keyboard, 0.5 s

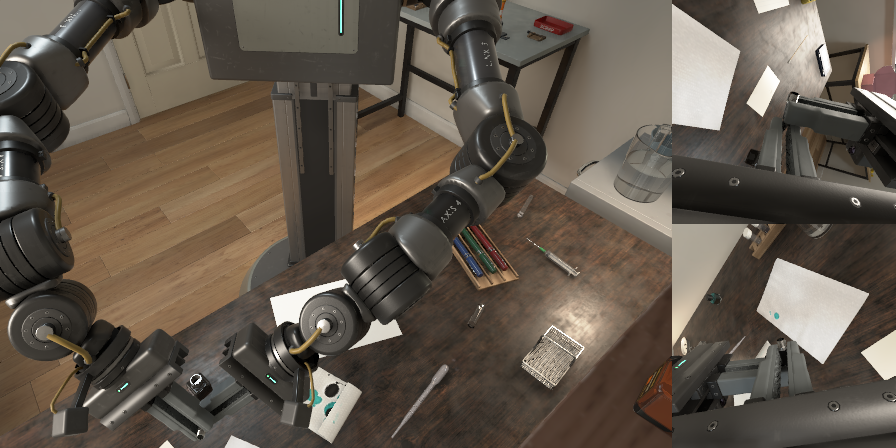R -171 566 216, 64 72 -26, -76 54 -36, 9. L -161 576 238, -77 58 -27, -63 -73 26, 7. Base. Camera 707, 0 71 71, 100 0 0

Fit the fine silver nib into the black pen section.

R> x9 L> a3 f9 w17 x7
